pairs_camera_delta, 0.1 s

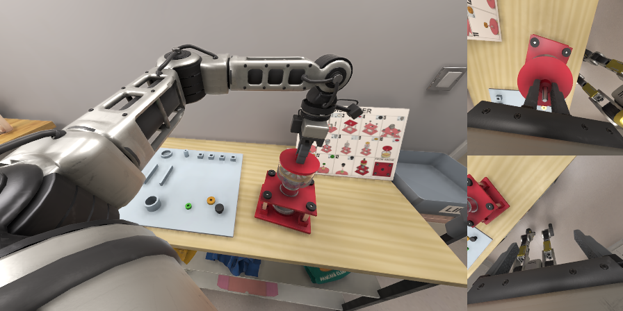R 338 117 172, 0 78 63, 78 40 -49, 110. L 188 1 437, 1 78 63, -27 61 -75, 22. Base. Head 39 39. Camera 529, 0 -78 -63

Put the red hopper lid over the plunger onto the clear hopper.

R: position x=+0 y=+0 z=+0 | L: position x=+0 y=+1 z=+1 rotation rx=+0.0 ry=+0.1 rz=-0.1 grip=+17
